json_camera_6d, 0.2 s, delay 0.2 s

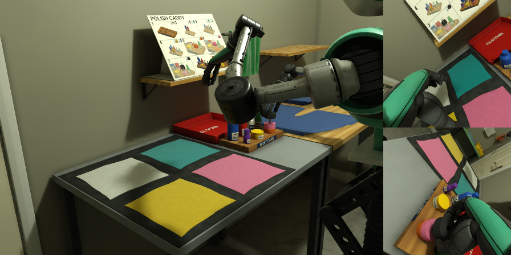R 369 -61 1628, -15 87 47, -68 25 -69, 45, tips 15 16 124, 21 76 125, 4 76 125, -13 70 122, -28 91 109. L 114 -155 1227, 3 95 31, 74 18 -65, 96, tips 15 12 123, 21 -106 124, 4 -106 125, -13 -107 122, -28 -104 102. Base. Camera 1365, -3 -95 -30
{"right": {"position": [0.369, -0.061, 1.628], "rotation": [0.716, 0.423, -0.555, -0.681, 0.249, -0.688], "gripper": 0.045, "thumb": [0.015, 0.016, 0.124], "index": [0.021, 0.076, 0.125], "middle": [0.004, 0.076, 0.125], "ring": [-0.013, 0.070, 0.122], "little": [-0.028, 0.091, 0.109]}, "left": {"position": [0.114, -0.155, 1.227], "rotation": [0.672, -0.246, 0.699, 0.740, 0.184, -0.647], "gripper": 0.096, "thumb": [0.015, 0.012, 0.123], "index": [0.021, -0.106, 0.124], "middle": [0.004, -0.106, 0.125], "ring": [-0.013, -0.107, 0.122], "little": [-0.028, -0.104, 0.102]}, "base": [0.000, 0.000, 0.000]}

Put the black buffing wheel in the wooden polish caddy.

{"right": {"position": [0.369, -0.049, 1.632], "rotation": [0.716, 0.423, -0.555, -0.681, 0.249, -0.689], "gripper": 0.031, "thumb": [0.016, 0.026, 0.123], "index": [0.021, 0.069, 0.124], "middle": [0.004, 0.071, 0.124], "ring": [-0.013, 0.070, 0.122], "little": [-0.028, 0.091, 0.109]}, "left": {"position": [0.114, -0.154, 1.227], "rotation": [0.672, -0.246, 0.699, 0.740, 0.184, -0.647], "gripper": 0.096, "thumb": [0.015, 0.012, 0.123], "index": [0.021, -0.106, 0.124], "middle": [0.004, -0.106, 0.125], "ring": [-0.013, -0.107, 0.122], "little": [-0.028, -0.104, 0.102]}, "base": [0.000, 0.000, 0.000]}
